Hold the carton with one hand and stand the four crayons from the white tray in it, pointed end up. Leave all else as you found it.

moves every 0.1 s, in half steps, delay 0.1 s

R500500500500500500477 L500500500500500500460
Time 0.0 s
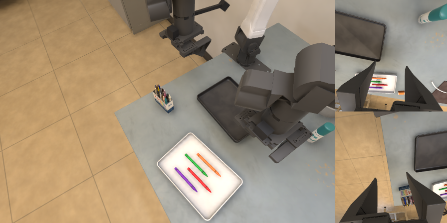C562 R509622370502600500557499418075 L554623295501600500557499418075

R488500493497510495500 L487502494501496502460
R470502483491524489500 L467504486504490502460
R449502473484544479500 L443508475508468502477
R434504468479562471500 L426516462514440500500
R426506467477572465500 L421520456517420496500
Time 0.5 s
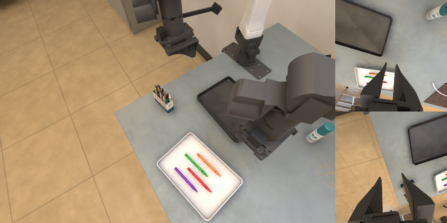C562 R501622366513598489533485407052 L545623291500600505572504431023

R425508468480576461500 L424520456519414493500
R429512467481576463500 L429522460522414493500
R432516468480578465500 L433524462523414495500
R434518468482580464500 L435532461522414493500
R434516468481578460500 L436538460522414490500
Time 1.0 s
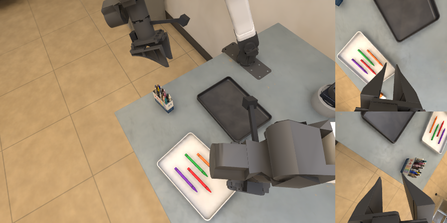C562 R484624358525588459464469412052 L528628281495598520600506497023

R440518465481574455500 L438546464524420489500
R447522463481568448500 L444556469521434489500
R455526460483558447500 L461558480515456490500
R461532454485548448500 L481554489508476495500
R476530459490530459500 L497542495
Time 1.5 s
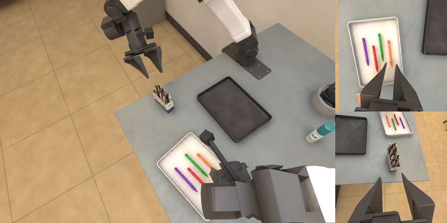C562 R473630348529569434415486448052 L517638275488595530590498544023

R487528468493514474500 L502532496
R496520476 L501518497
R500514481498500494500 L502514499
L502512499
R499510491498498497500
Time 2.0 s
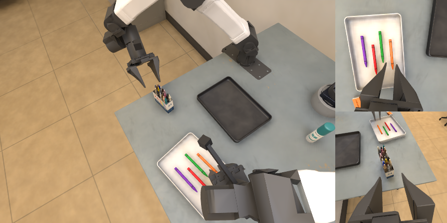C562 R472633343533564431412495454052 L517641275487595530590498544023

R498508494
hold
hold
R505512485507498493497 L503518501
R510522475517494489496 L506526501
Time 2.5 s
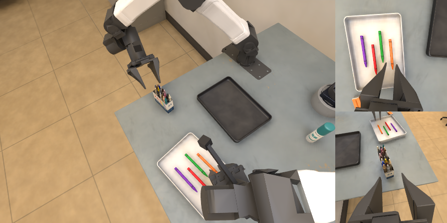C562 R472634342534565432412497453049 L517641275487595530590498544023

R515530471518492488500 L508534502502500496500
R514530477515492490497 L507536503
R509524487 L504536502
R503516493505498497497 L504536502
R501512497 L506534501502500499500
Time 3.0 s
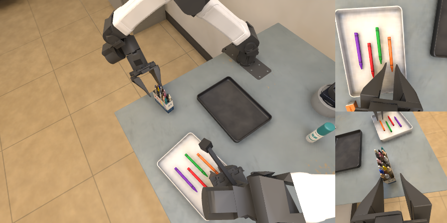C562 R474638338541568440414507449042 L518647276488595530590498544023

L503528501
R502510499502498499500 L505522504501500497500
hold
R500510500502498499497 L504518500501500497497
R500510500502498499496
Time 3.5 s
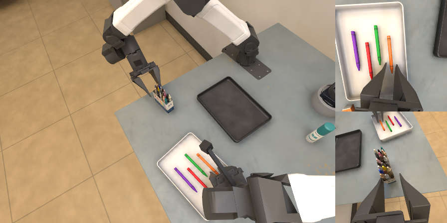C562 R475638338541568440414507449039 L518649276487594531590498544020

L504518502501500497497
R502508499502498499497
L506518501498500497497
R500510500502498499497
L503518498498500497497
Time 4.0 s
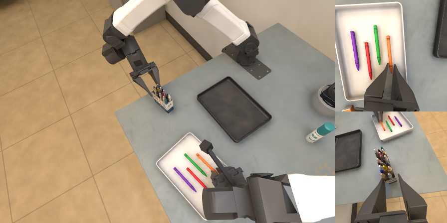C562 R475638338542568440414507449032 L518649276487594531590498544014

R500508500502498499497
L504518500498500497497
hold
hold
hold
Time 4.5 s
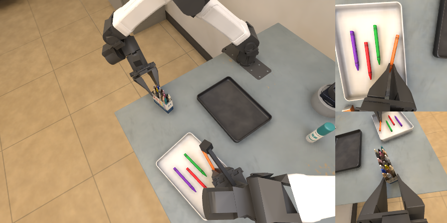C562 R475638338542568440414508449030 L518649276487594531590498543008

hold
hold
L505494497498500497497
L503470498497502499500
L495440508494514509500
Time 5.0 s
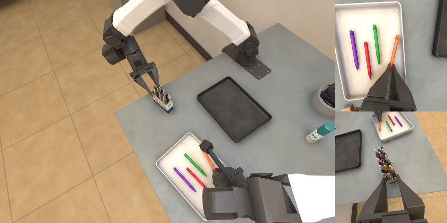C562 R475638338542568440414508449030 L518648276488594531590497543007

L482414516490530525500
L468400532485548543500
L458404546480560553500
L453412556475568557500
L452418562471568559500
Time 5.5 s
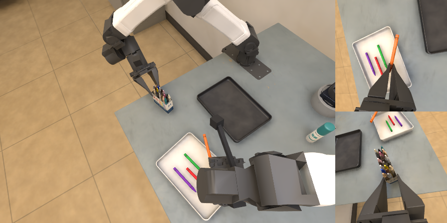C562 R475638338542568440414508449030 L512631284472592526596528504006

L450432563470566557500
L451446565466566555500
L451452565465562553500
L452456566463560553500
L452460566459558555500
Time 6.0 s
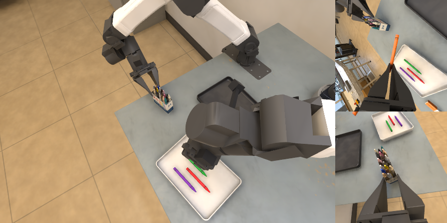C562 R475638338542568440414508449030 L501615299445579525560559446006

L452460569459556558500
L449458569458552560500
L446456571456550561500
L444454572453546564500
L447454572452544566500
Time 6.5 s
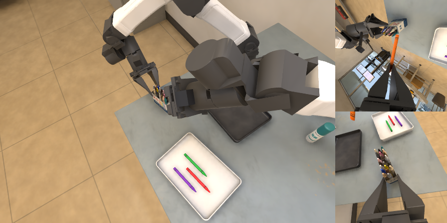C562 R475638338542568440414508449030 L490606313425559529506550414006

L451456572451540567500
L455476567451534560500
L461508558458524546500
L469538548469516529500
L479550535481510515500
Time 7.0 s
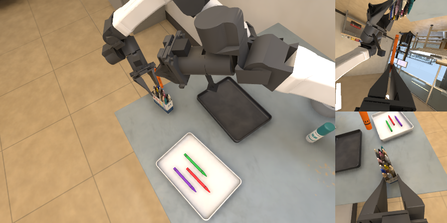C562 R475638338542568440414508449030 L479597330411529536464505407006

L489544519
L494530513
L497524509
L499524506
L502528503
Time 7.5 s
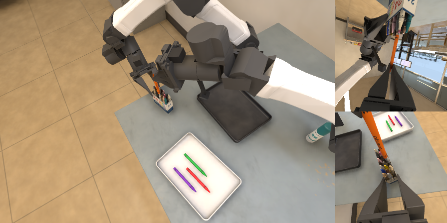C562 R475638338542568440414508449030 L477600332411525537462501408006

hold
hold
L508512505497502495500
L510468505500502504500
L512452504503502508500
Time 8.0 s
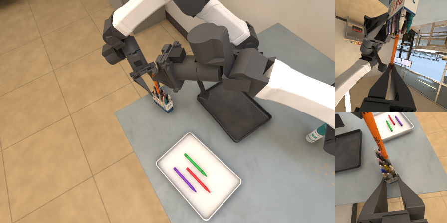C562 R475638338542568440414508449030 L477599333410523538461501408006

L515446505
hold
hold
hold
hold
L508472505503500505500
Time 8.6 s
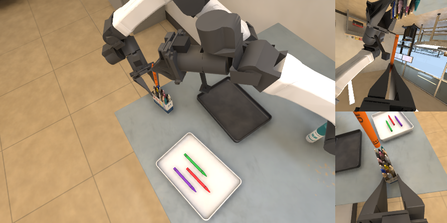C562 R475638338542568440414508449030 L478599333411525538461501408006

L506484506503500501500
L504492507503500501500
L503502505503500498500
L503506505
L503506505503500498500
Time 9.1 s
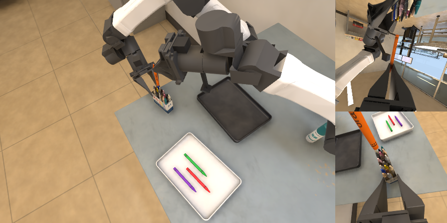C562 R475638338542568440414508449030 L478601333411526538462503408006

L502502503
L503494505
hold
hold
hold
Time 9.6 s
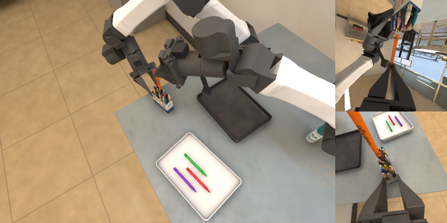C562 R475638338542568440414508449030 L478606333412530537462503408006

hold
L500466504
L495464503505498508500
L492462498
L496470491504498507500
L505478490503498505500
L504476488
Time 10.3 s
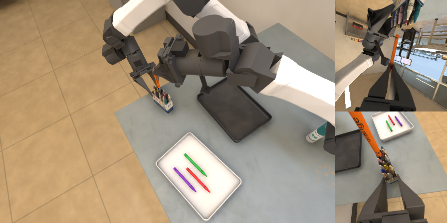C562 R475638338542568440414508449030 L477605332412529537463504407006

L502466489504498509500
L499450491
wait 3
L501458490504498514500
L501458487504500517500
L501460487502500518500
hold
hold
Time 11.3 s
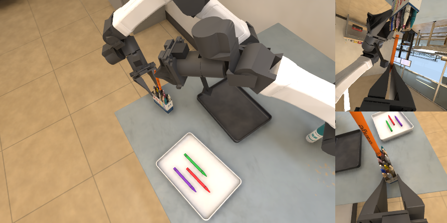C562 R475638338542568440414508449030 L478606332412531536463501407006

L503458491
hold
L503458491506498513500
L503456491502498506500
L505458490499498503500
L507460488
L503474491
L498466494503500508500
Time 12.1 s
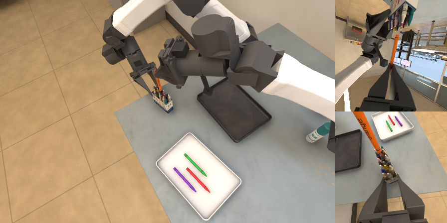C562 R475638338542568440414508449030 L479604331412532536463501407006

L497472495504500509500
L498476494504500509500
L498490494504498509500
hold
L497466495506498517500
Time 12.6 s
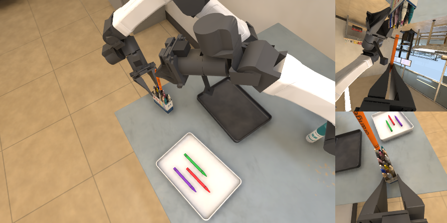C562 R475638338542568440414508449030 L479604331412532536463501407006

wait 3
L497460495506498513500
L501454494504498509500
L509450492500500504500
L516448487500500500500
L526454485498500497500
L531466485497500492500
L531468482497498492500
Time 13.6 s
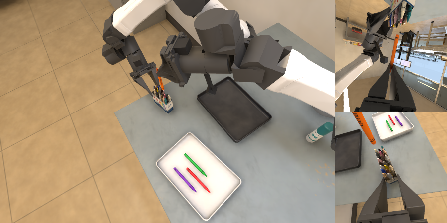C562 R475638338542568440414508449030 L482601330413535535463501407006

L531472485498500494500
L529476482498500497500
L526478488499500498500
L521456489
L516448487
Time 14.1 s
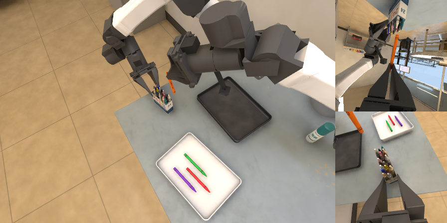C562 R475638338542568440414508449030 L488604327418547533463500407006

L513448491
hold
hold
L510440494505498511500
L517444489502498503500
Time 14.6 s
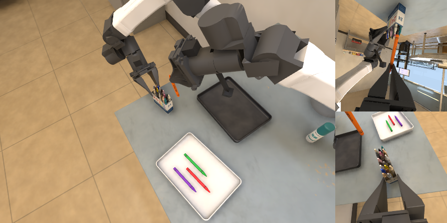C562 R475638338542568440414508449030 L489605326419549533463500407006

L533446477500498496500
L552460474494500487500
L564482470490500478500
L570492469489500476500
L573502465489498472500
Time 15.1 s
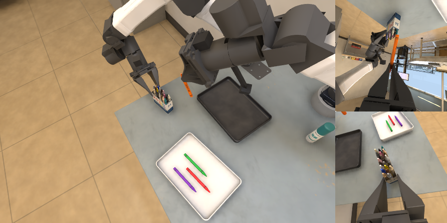C562 R475638338542568440414508449030 L501601321427561529462499407006

L575498466489498472500
L577490467491498475500
L575484466490498478500
L571484471491500479500
L561488470493498481500
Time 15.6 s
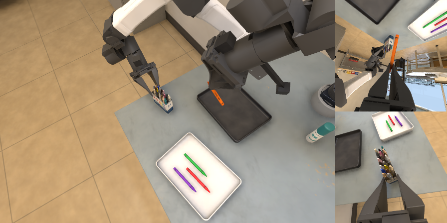C562 R475638338542568440414508449030 L519603312444580521463499407006

L541488483495498489500
hold
hold
hold
L508486497501500502500
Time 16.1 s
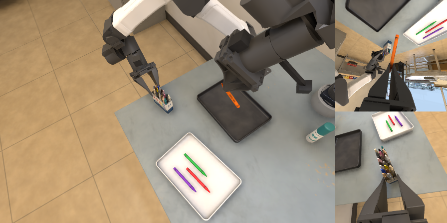C562 R475638338542568440414508449030 L524604310449584519463498407006

L519484493
L523484492
L522492493503500505500
L498498504509500518500
L474490515517500537500
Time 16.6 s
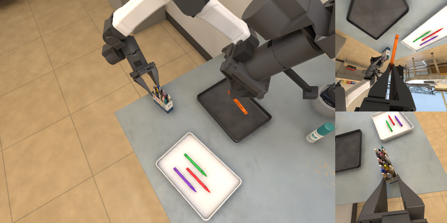C562 R475638338542568440414508449030 L526603309445581521463499407006

L432476534524500556500
L399474543528500563500
L380478554526500559500
L378486555520500549500
L370498553516500540500
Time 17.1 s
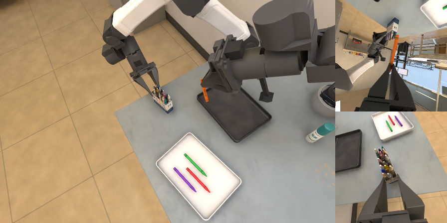C562 R475638338542568440414508449030 L505598319417546533464502407006

L376516551510500530500
L392532550505502518500
L418544539501502509500
L450544525
L475540513
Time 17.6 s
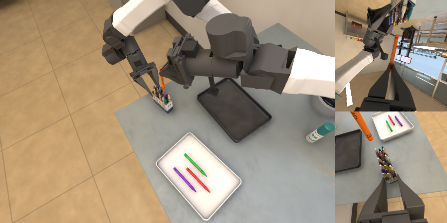C562 R475638338542568440414508449030 L480603331411527536463502407006

L488532508
L490522506
L492516505
hold
hold
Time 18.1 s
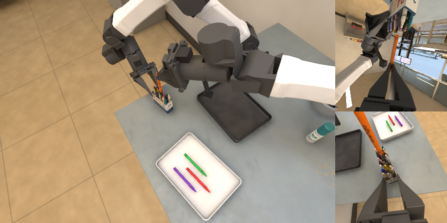C562 R475638338542568440414508449030 L479607332411528536463502407006

hold
L497514507500502500500
R502508499500500500497 L498520508
R502508499500500500496 L498520511
R502508499502498499509
L498522508
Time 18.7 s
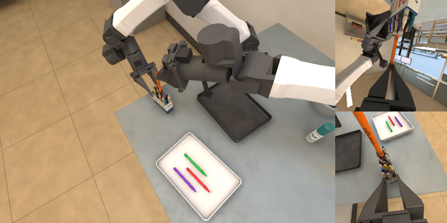C562 R475638338542568440414508449028 L479608332411527537462502407006

L498518508500502500500
hold
hold
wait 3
L501528509
L503538508496502498500
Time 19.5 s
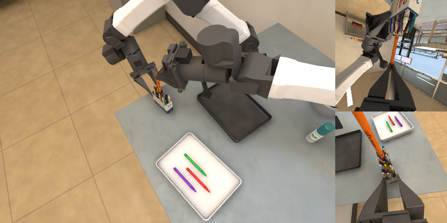C562 R475638338542568440414508449029 L478608333411526537462502407006

L503544508495502496500
L500542507
L497540507498502497500
L499546506
L500552507497502495500
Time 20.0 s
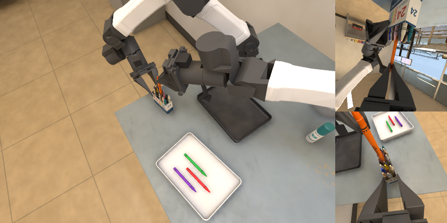C562 R475638338542568440414508449029 L478613333411528537462501408006

L499556506
L498558504
L498556504498500497500
L499552506
L499544503
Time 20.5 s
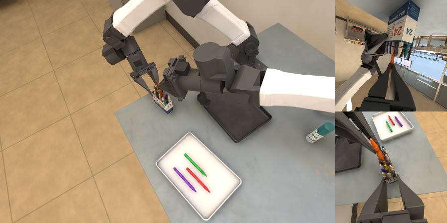C562 R475638338542568440414508449029 L478622334412530537462501408006

hold
hold
hold
L499524503498502497506
hold
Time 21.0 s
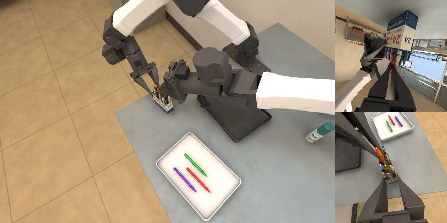C562 R475638338542568440414508449029 L478624334412530537462501408006

L502520506
L500512504497500499500
hold
hold
L499510503
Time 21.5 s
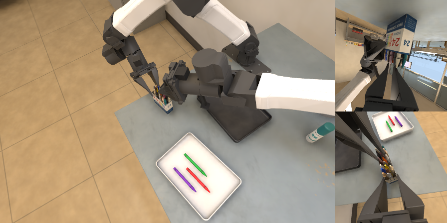C562 R475638338542568440414508449029 L478626334412531537462501408012

L502490503
L504466502499500498511
L511444491506498494500
L520430480516492487500
L533440462532482472500
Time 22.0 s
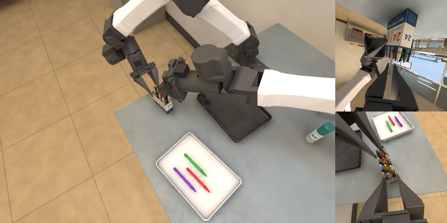C562 R475638338542568440414508449029 L479621332413534536463504407012

L536456438548470460500
L538476423555460453500
L541494419555456448500
L539506425552454448500
L542516428550452444500
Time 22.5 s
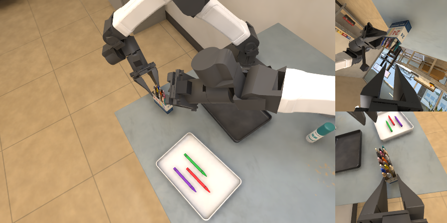C562 R475638338542568440414508449029 L487618318420552529499548412023

L544520431549450443500
L544518431547448444500
L541516431544446446500
L538514430542444447500
L537512431540442448500
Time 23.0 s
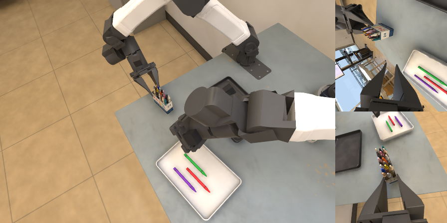C562 R475638338542568440414508449029 L497626301440577523559562448023

L533512433536440448500
L531514437533438448500
L528520439530438447500
L526534440527438447500
L526546440524438444500
